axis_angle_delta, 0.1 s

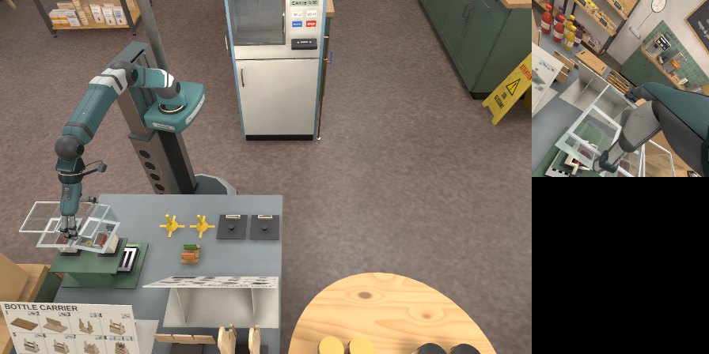R 154 -717 1155, 0 0 -100, 11 -99 0, 96, tips 15 -19 119, 21 113 120, 5 111 123. Base. Camera 933 -1113 2067, -23 60 -76, 95 31 -5

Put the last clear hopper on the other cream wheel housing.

position: 0.0 0.0 0.1; rotation: -0.16 0.82 -0.55 0.2; thumb: -0.1 1.5 0.4; index: -0.1 -1.2 0.4; middle: 0.1 -0.9 0.1
base: -1.5 0.0 0.8
